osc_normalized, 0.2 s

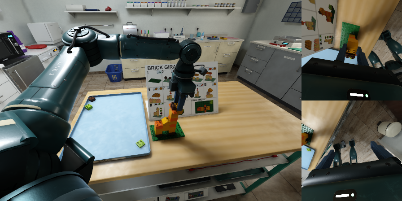R 422 -201 316, 0 0 -100, 0 -100 0, 110. L 483 157 181, 1 2 -100, -74 -67 -2, 32. Base. Camera 103 47 482, 68 43 -59, 54 -84 0

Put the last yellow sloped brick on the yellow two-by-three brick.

[0.000, 0.000, 0.000, 0.000, 0.000, 0.000, -1.00, 0.003, -0.002, 0.001, -0.001, -0.004, 0.000, 0.24, 0.000, 0.000, 0.000]
